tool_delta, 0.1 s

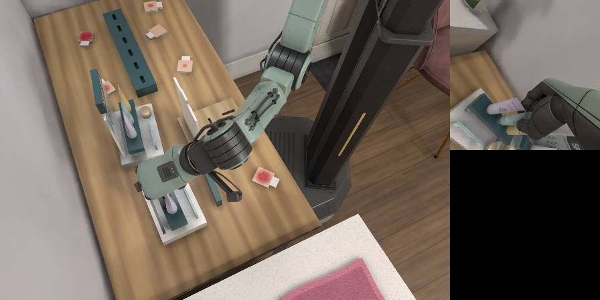R -147 760 334, -22 89 40, -90 -3 -44, 7, tips 20 42 148, 31 69 150, 8 68 149, -13 52 67. Base. Camera 934, 0 88 48, 100 0 0

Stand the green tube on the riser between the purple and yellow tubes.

R501500501500500500493t501510497i499495498m500496498r500500500 B500500500
